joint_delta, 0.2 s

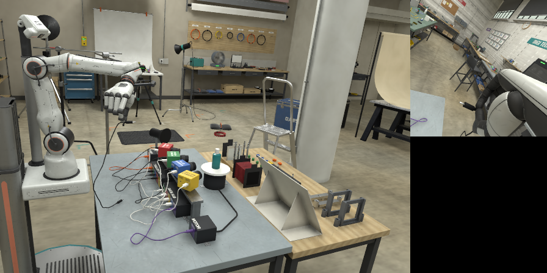R joints 14 -17 112 -97 121 59, 319 -284 455, -15 -30 -94, -41 -85 34, 0, tips 20 57 156, 27 74 157, 9 62 100, -14 58 89, -30 56 81. Torso joints 509. Base. Camera 127 -1577 836, 39 87 -31, 92 -39 8

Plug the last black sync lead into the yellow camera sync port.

R540525518525463556500t505507496i501495497m500500500r500500500l501500500 B500500500
